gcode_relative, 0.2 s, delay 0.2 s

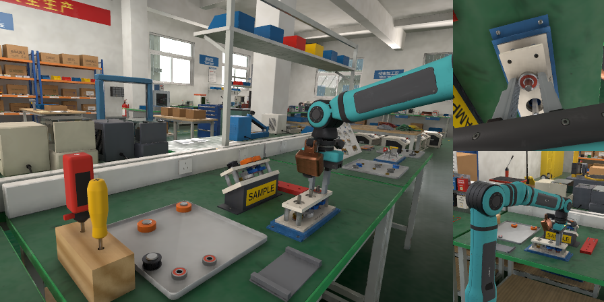R 523 -326 83, 0 1 -100, -94 34 0, 29. Camera 500 513 340, 36 -91 -19, -93 -37 4

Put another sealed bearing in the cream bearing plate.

G91 G1 X0.0 Y0.0 Z0.0 A-0.3 B0.1 C0.0 S43.8
